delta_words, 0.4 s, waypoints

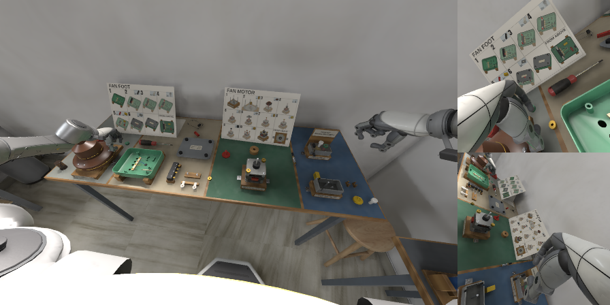R 447 351 352, 11 96 25, -59 -14 80, 12, tips 16 30 123, 18 71 124, 6 47 80, -11 43 71. L -601 603 578, -1 100 2, -3 2 -100, 16, tips 16 -28 122, 18 -74 123, 7 -47 81, -11 -43 71. Base. Head 7 49. Camera 680, 0 75 66, 100 0 0

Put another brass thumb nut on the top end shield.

R near 1 tipaway 0t500500500i501500500m500500500r500500500 L right 11 down 70 away 3 tipnear 1 cw 1 close 1t500499499i500501500m500500500 B500500500
